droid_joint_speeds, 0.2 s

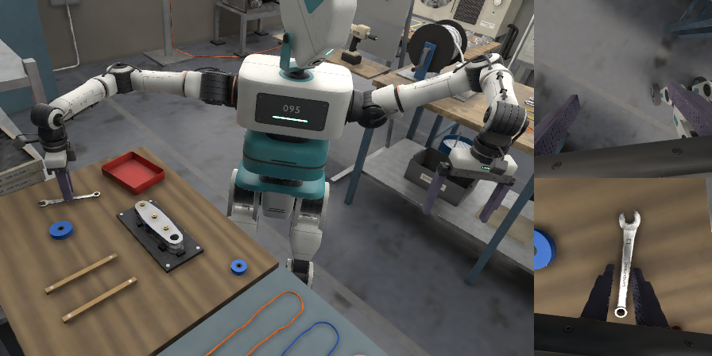R joints 119 100 -117 88 -95 91 55, 311 -628 33, 0 0 -100, -91 -41 0, 26. L joints -11 125 19 96 124 -90 15, 398 429 242, 0 0 -100, 0 -100 0, 128. Torso joints 367. Base. Camera 1155 -7 845, -79 -3 -61, -11 99 9

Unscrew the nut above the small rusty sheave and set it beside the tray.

[0.33, 0.07, -0.05, 0.56, -0.05, 0.32, 1.20, 0.82, 0.00, 0.00, 0.00, 0.00, 0.00, 0.00, 0.00, 0.00, 0.001, 0.000, 0.000, 0.00]
